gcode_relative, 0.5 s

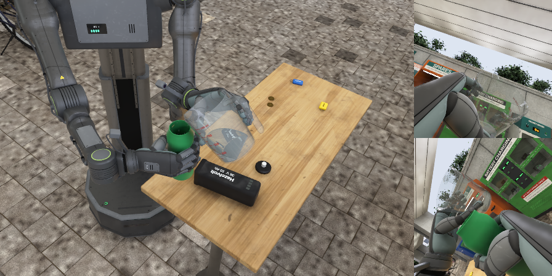R 666 233 343, -71 71 0, 71 71 0, 19, tips 19 34 145, 25 75 147, 6 67 147, -15 74 143, -33 97 129. L 747 299 452, 99 7 -12, -2 -76 -65, 107, tips 16 5 147, 25 -121 148, 5 -117 150, -15 -114 145, -34 -116 126. Camera 1357 141 1042, -69 14 -71, 14 99 6

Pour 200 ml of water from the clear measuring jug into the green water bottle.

T1 G91 G1 X0.2 Y0.2 Z-0.1 A0.0 B0.0 C0.0 S3.9
T2 G91 G1 X-16.9 Y63.4 Z-31.7 A-4.0 B0.4 C4.3 S92.1
